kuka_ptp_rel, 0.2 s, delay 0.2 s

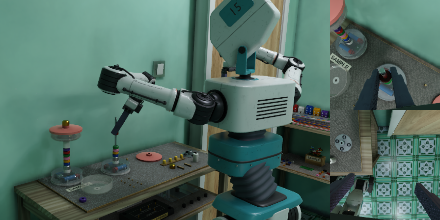R joints 122 58 -93 98 -69 111 -137, 420 -320 316, 0 0 -100, 0 -100 0, 128. L joints 115 50 -111 114 -104 93 -69, 494 317 191, 32 38 -87, 76 -65 0, 24. Torso joints 363. Base. Camera -855 1059 621, 78 -58 -21, -59 -81 3

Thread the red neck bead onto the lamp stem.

R: PTP_REL {A1 -0.02, A2 0.05, A3 -0.01, A4 0.00, A5 -0.02, A6 -0.01, A7 -0.05}
L: PTP_REL {A1 -2.17, A2 -0.45, A3 -0.99, A4 0.01, A5 -2.21, A6 -1.32, A7 1.52}
L: GRIP(36.4)
